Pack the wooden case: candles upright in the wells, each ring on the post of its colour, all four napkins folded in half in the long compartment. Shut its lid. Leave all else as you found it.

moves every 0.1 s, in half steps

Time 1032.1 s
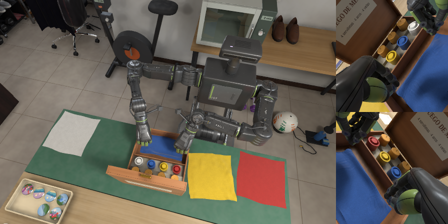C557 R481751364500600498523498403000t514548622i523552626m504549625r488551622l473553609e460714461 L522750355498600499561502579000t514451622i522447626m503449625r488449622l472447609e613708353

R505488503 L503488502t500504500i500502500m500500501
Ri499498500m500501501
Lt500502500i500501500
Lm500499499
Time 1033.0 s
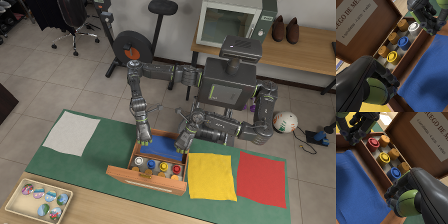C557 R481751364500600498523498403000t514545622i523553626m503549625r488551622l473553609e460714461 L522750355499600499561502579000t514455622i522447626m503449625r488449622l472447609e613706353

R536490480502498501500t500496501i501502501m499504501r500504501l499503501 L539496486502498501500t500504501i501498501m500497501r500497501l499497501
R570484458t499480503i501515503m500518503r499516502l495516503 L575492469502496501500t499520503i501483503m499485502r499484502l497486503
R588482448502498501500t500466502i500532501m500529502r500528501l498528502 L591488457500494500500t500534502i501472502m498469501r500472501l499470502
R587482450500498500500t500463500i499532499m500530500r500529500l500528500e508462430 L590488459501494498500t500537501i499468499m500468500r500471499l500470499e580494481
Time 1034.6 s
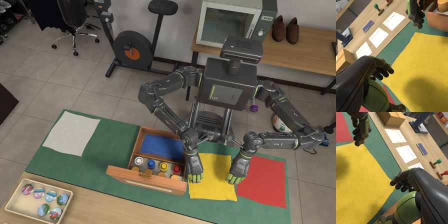C557 R542753323498600504531504405070t515504625i521590626m503590625r487590622l472591609e483696401 L587754321500600504543497590070t515495624i521411625m504410625r487410621l473410609e673713351

R507562492500500500500 L524548487500496500500
R500558500 L507552497
R498548503 L499546502e498520499
R498536503 L499536502e498510499
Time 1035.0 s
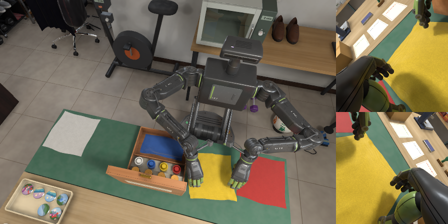C557 R543764322498600504531504405070t515504625i521590626m503590625r487590622l472591609e483702398 L590764319500600504542496591070t515495624i521411625m504410625r487410621l473410609e676718352

R499518502 L501518503
L501504503
hold
R501498503
L499498502
hold
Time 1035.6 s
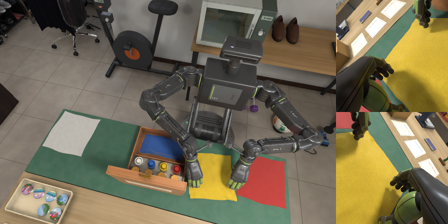C557 R543768322498600504531504405070t515504625i521590626m503590625r487590622l472591609e483703398 L590768320500600504542497591070t515495624i521411625m504410625r487410621l473410609e677719353

R499498502 L499498502
R498498503 L496498502
hold
hold
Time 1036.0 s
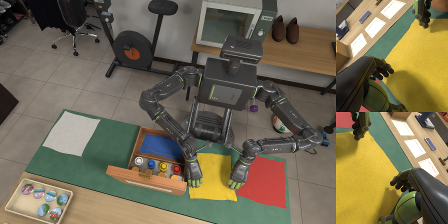C557 R542768322498600504531504405070t515504625i521590626m503590625r487590622l472591609e483703398 L589768320500600504542496591070t515495624i521411625m504410625r487410621l473410609e676719352

hold
R500504504 L497504501
R500512507e500500500 L492512502
R500516507 L487516502
R501514505 L488514500
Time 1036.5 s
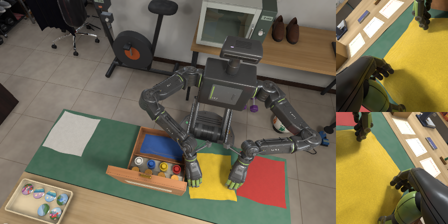C557 R542770323498600504531504405070t515504625i521590626m503590625r487590622l472591609e483703398 L588770320500600504542497591070t515495624i521411625m504410625r487410621l473410609e675720352

R500514504 L495514501
R501510503 L499512502
R501506503 L499506502
Rm501500500 L501506503
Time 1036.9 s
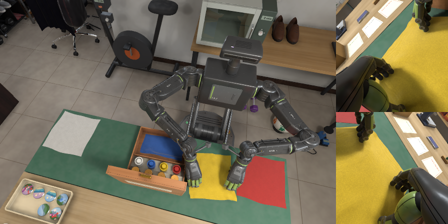C557 R542773324498600503531504405070t515504625i521589626m503590625r487590622l472591609e483704398 L587772319500600503542497591070t515495624i521411625m504411625r487410621l473410609e674721351

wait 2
L500502504m500499501
R501502503m501499500
R501502505 L500502507
R501502510i500500499 L501502510m501499501
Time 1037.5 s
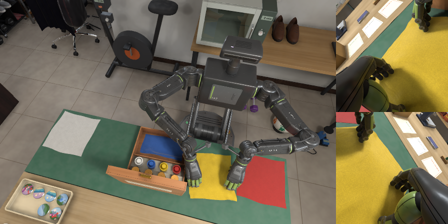C557 R542773324499600503531503405071t515504625i521590626m504590625r487590622l472591609e482705398 L587772320500600503542498591070t515495624i521411625m503410625r487410621l473410609e674721351

R501502514 L501502514
R501502517i501499500 L501502517m501501501
R502502520m500497501 L502502520m502503501
R501502522 L501502522m502505501
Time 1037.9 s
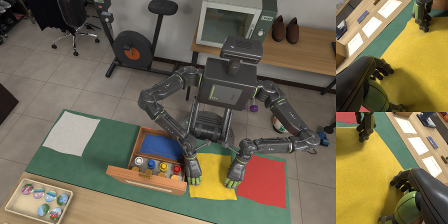C557 R543773327498600503531503405071t515504625i522589625m504593625r487590622l472591609e481704400 L587772322500600502542498591072t515495624i521411625m504406626r487410621l473410609e674721352

R501502522 L502504524m501506501
R501502522i499500500m500494500 L502504524m501507500
R502502524 L502504524m501508500
R500502523m501493500 L502504524m501509500
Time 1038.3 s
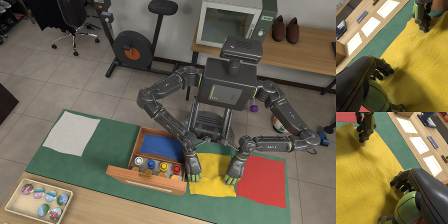C557 R543772331498600503531503405071t515504625i521589625m504591625r487590622l472591609e480704402 L587772326500600502542498591071t515495624i521411625m505408626r487410621l473410609e675722352

R500502523 L502504524m500509500
R501502522 L504504524
R501502522m500495500 L504504524
R501502522e496494507 L504504521
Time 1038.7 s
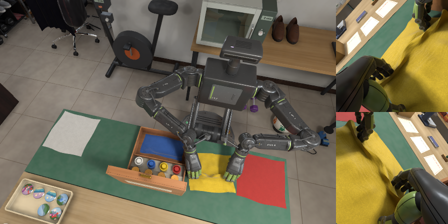C557 R543772334498600503531503405070t515504625i521589625m504589625r487590622l472591609e478704404 L587772330500600502542498591070t515495624i521411625m504411626r487410621l473410609e675722352

R502502520 L502502520
R503502518 L502502520m500506499
R501502514 L501504517
R500502512 L502502513
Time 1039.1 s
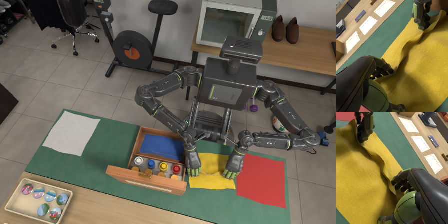C557 R543772337499600503531503405069t515504625i521589625m504588625r487590622l472591609e477703405 L587772333500600503542498591068t515495624i521411625m504414625r487410621l473410609e675722352

R499502509m501497500 L502502508m500503500
Lm500502500
Lm500501501
Ri501500500
Rt500504499i500494500m500492500r500495500l500495501 Lt500492500i500507500m500508500r500506500l499504500
R502502501t500510499i500488500m500488500r500489500l500488501 L500502500t500486500i500513500m500512500r500512500l499511500
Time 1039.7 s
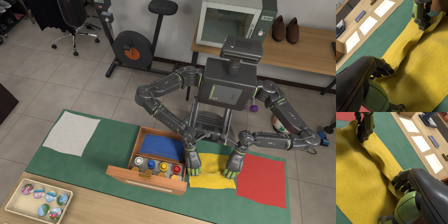C557 R543772337498600503531503405068t515505625i521588625m504588625r487589622l473590609e477703405 L587772334500600503542497591066t515494624i521412625m504414625r487412621l473412609e675722352

R503502499t500510500i500488500m500488500r500489500l500488500 L499502497t500487500i500513500m500512500r500512500
R501502498t500512500i500488500m500488500r500488500l500490499 L499502497504500498500t500489500i500512500m500512500r500512500l500506499
R501502498t500511500i500489500m500488500r500488500l500491500 L499502497t501494500i500503500m500502500r500505500l500503499
R502502497t500510500i500495500m500494500r500494499l500495500 L498502499t500499500i500503500m500504500r500504500l500504500
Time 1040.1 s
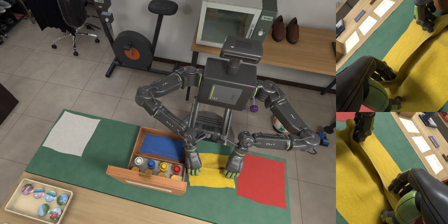C557 R543772336499600503531503405040t515519624i521574626m504575626r487573622l473575609e478703404 L587772332501600504542496591039t515479624i521426625m504425625r487426622l473422609e674722352

R502502497504500500500t500502500i500495500m500494500r500496499l500496500 L499502497t500498500i500503500m500505500r500502500l500504500
R502502497t500503500m500495499 L499502497t500493499i500505500m500503500r500504500l500505500
R502502497t500505499i500496499m500497499r500495500l500496500 L498502496503500499500t502479495i499511498m500506499r500504500l500505500
R502502497502500501500t501519495i500490497m500494498r500495500l500495500 L499502497t503470490i499516496m500509498r500505500l500505500
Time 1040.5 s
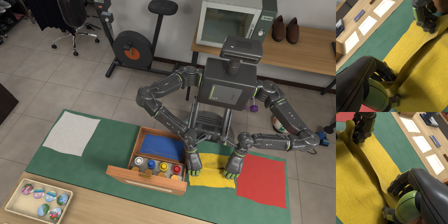C557 R544772335499600504531505405029t515525624i521569625m504569625r487569621l472570609e479703403 L586772331501600505542496591026t515471623i521431625m504429625r487430622l472428609e674722351

R502502497t502527491i499485496m500492498r500495500 L499502497t502480494i500513497r500505500l500505500
R502502497502500501500t502519494i499488498m500494499r500497500l500497500 L498500496501500498500t500496500i500506499r500505500l500505500
R502498497502500501500t501504499i500495500r500496500l500497500 L498498496t499506504i500502501m500502501r500506500l500505500
R501498494t500495503i500500501r500496500l500496500 L498498496t499508504i500500501r500505500l500505500
